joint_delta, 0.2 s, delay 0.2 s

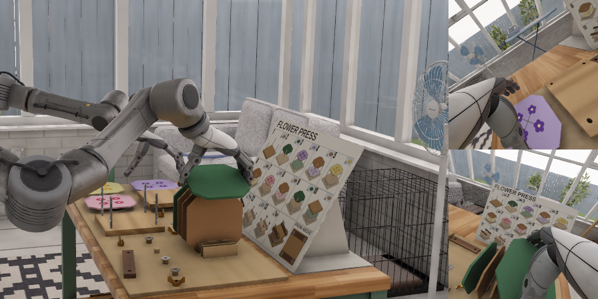R joints 49 39 -29 94 46 -76 48, 774 -225 174, 1 33 -95, 100 -1 1, 104, tips 7 -22 126, 25 122 129, 6 119 131, -11 121 127. L joints 52 55 -58 81 53 -48 45, 792 337 59, 2 -8 -100, -100 0 -2, 104, tips 6 31 123, 25 -132 122, 7 -132 122, -11 -133 118. Torso joints 740. Base. Camera 274 -1629 526, 34 92 -19, 94 -34 3

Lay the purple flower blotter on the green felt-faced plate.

R527455415580405402597500t497495497i500494502m500498500r500497501 L500500500501500499501500t500499500i500500500m500501500r500499500 B500500500
